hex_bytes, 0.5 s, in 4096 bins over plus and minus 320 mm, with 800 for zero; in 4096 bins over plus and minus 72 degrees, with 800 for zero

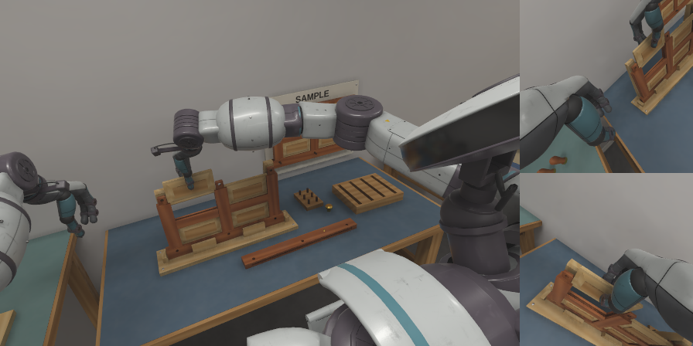R -280 501 841, 1 100 0, -42 1 91, 8, tips 21 44 153, 34 73 154, 8 72 154. L -515 474 619, 0 100 0, 8 0 -100, 34, tips 21 -31 153, 33 -85 155, 9 -85 155. Base. Camera 1610, -4 50 87, 100 9 0

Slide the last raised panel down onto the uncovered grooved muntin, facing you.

801801856800800800FFF800800800800800800800800800800800800800800800B71800800800800800800800800800800800800
